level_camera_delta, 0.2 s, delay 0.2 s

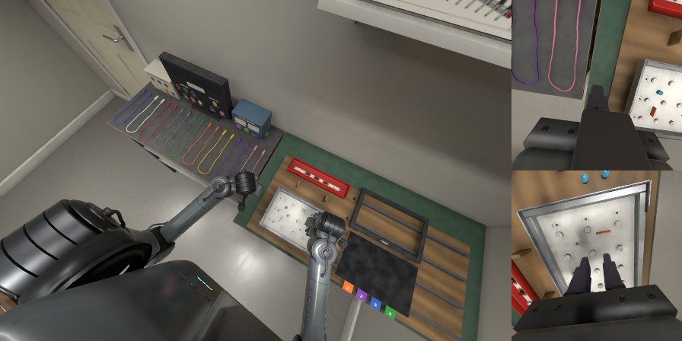R 236 775 36, 0 100 1, -50 0 -87, 25. L -9 748 211, 12 97 22, 87 0 -50, 0. Base. Camera 868, 0 93 36, 100 0 0

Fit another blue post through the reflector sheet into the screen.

R564501433500500500500 L500500500 B500500500
